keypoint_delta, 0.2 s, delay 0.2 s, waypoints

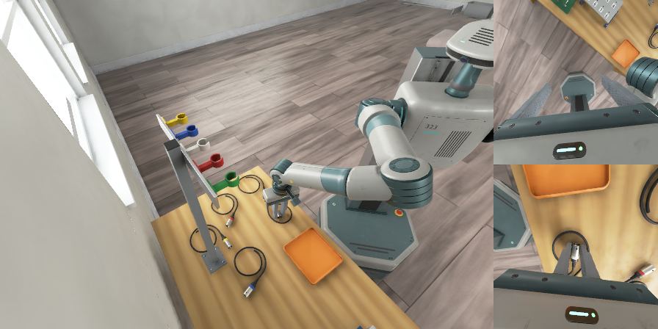R 90 838 518, -1 100 0, -95 -1 -31, 22. L 563 379 275, 0 100 0, -98 0 20, 128. Camera 854, -4 72 69, 100 5 0

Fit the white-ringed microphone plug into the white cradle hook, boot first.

R500502501504501499495501497 L500500500500500499500500499
